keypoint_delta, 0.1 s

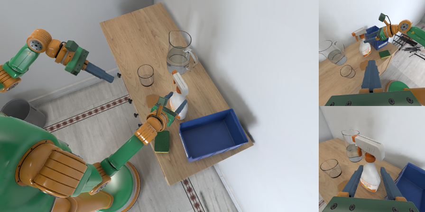R 55 678 325, 48 48 74, 83 1 -55, 52. L -186 574 355, 75 64 -18, -23 0 -97, 0. Camera 1673, -2 92 40, 100 2 0

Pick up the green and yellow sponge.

R490494485500500501500500501 L500500500499500495501500504
